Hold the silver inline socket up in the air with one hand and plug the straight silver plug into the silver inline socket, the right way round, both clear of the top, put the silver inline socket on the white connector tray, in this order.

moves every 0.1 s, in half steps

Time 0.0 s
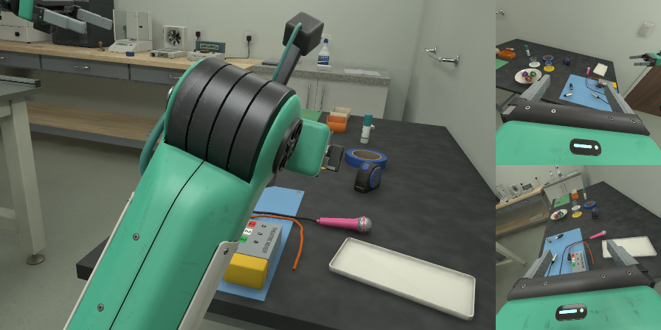C521 R516536361528535590594510467110e460594279 L428512460596526489488502401110e305555482

R498498499500500500460 L498498499500500500460
R501502513498500499460 L505508498501504503460
R505506535497502501460 L518526499501512507460
R508512558495502502460 L534544501501520513471
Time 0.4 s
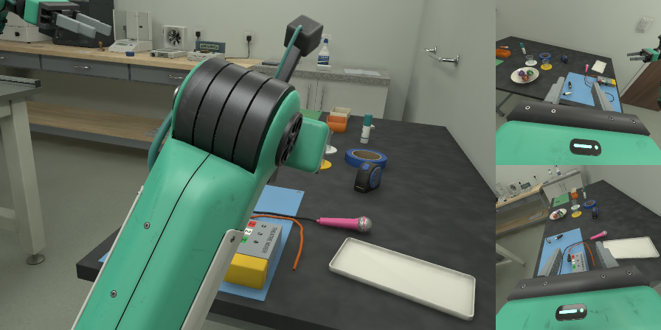C521 R517537366528536589594510466058e462593279 L431516460594530484483502402046e306555482

R511518572493502501477 L547556502504526517500
R509522580490504502500 L553562503505530519500
R504524582488506502500 L553562503507530520500
R495526583486506503500 L553562503507530518500
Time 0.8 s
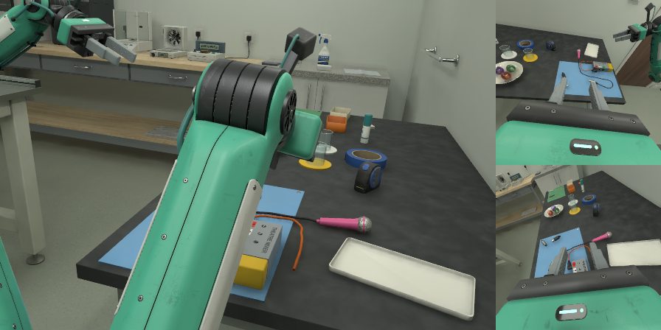C521 R519542384530544585592509463045e473588281 L442529461583544466461502408045e316555482

R490528580486506503500 L555560504507530518500
R482530577485506505500 L555560504509530519500
R475534574482506506500 L555560504512530518500
R466536570481508505500 L555560504513530516500
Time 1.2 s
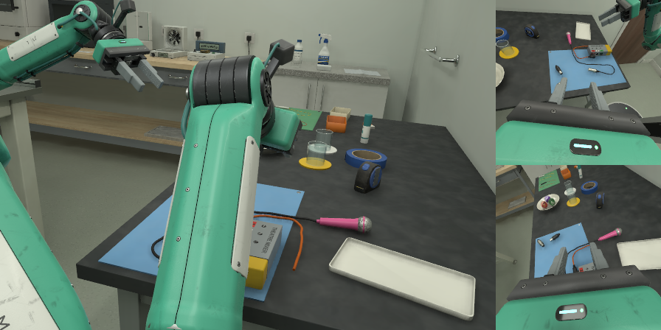C521 R516550401532555577590507457045e487581286 L455543462567557452441502419045e332552482

R459538565480508507500 L555560504513528516500
R451542560479508508500 L553560503513528516500
R443544552477508508500 L553562503513528514500
R439546541476510510500 L550564504516530513500
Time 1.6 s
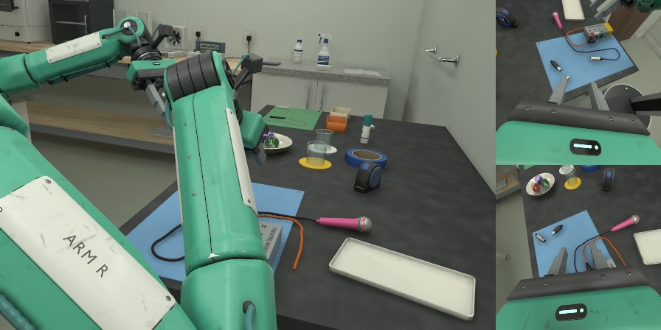C521 R506559413534568565587504450045e501572298 L467557463549568445425501434045e350547479

R434548533476510510500 L550564504516530513500
R430554522478508510500 L548566501517528512500
R429558513477508512500e509512571 L546568498519528510500
R430562501477508512500e519486547 L541570496519528510500
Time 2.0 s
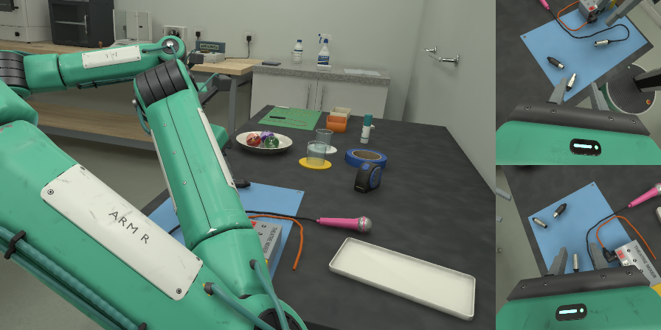C521 R492572418532581550582502443045e506574315 L478571463530578445412500453045e369541470

R437566489478508510500e519480528 L535572493519530510500
R452564480481508509500e515482511 L525566493518526508500
R468552478485506509500e507490499 L514550493516518504500
R481534483491504507500 L503532493510512502500
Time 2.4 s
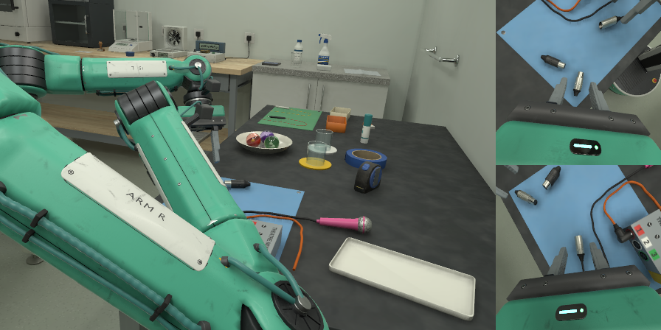C521 R484584414529588538579500439045e509570318 L483584462516585450405500469045e385537459

R490518493 L498518495506508501500
R496508500497500501500 L497508497
L498502499
hold
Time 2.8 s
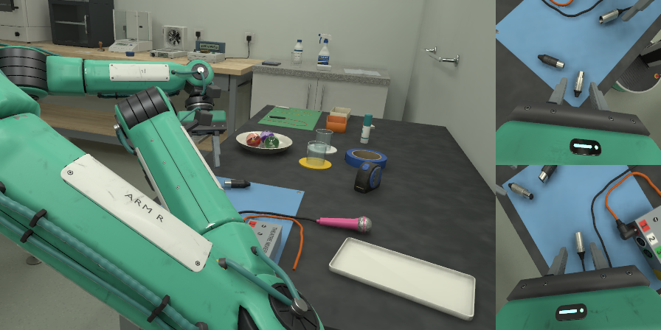C521 R483586414528589536579499439045e508571318 L483586461515586451404500471045e387537457

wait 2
R498498499
hold
R496496498 L493496497
hold
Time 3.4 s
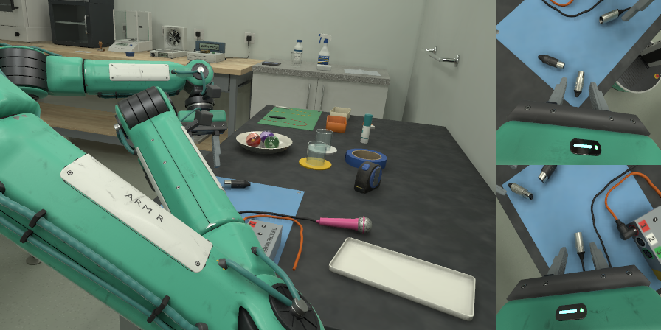C521 R483586414528589536579500439045e508571318 L483586461515586451404500471045e386537458

L494496498
hold
hold
R502504501 L494506498500502500500
R506512502 L493516497500506500500
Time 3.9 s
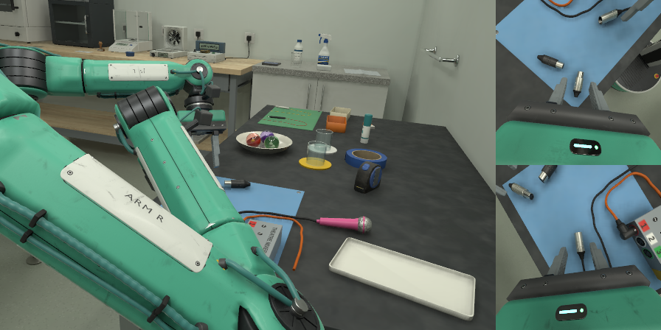C521 R483587414528589536579500439045e508571318 L483586461515586451404500471045e386537458

R505518504 L492522494500506500500
R503520503500498500500 L493524495500506500500
R500516500 L494520498
R498512499 L496516498
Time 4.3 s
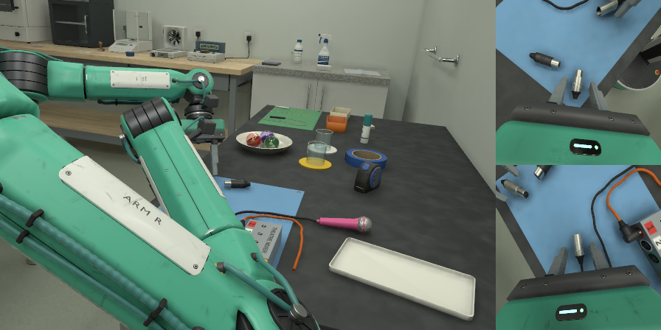C521 R484591415528589536579500439045e508571316 L482592460513586450403500475045e387539456

R496508498 L496510498
R496504498 L496504498
R498500499
hold
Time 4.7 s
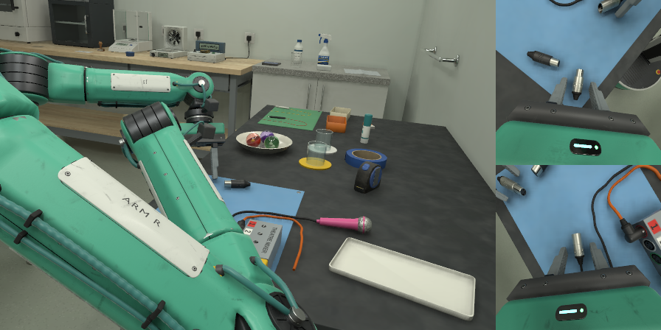C521 R484592415528589536579500439045e507571315 L482593461513586450403500475045e388539455

R498498499500500500460 L496498498500500500460
R498498499500500500460 L496498498500500500460
R498498499500500500461 L496496498500500500464
hold
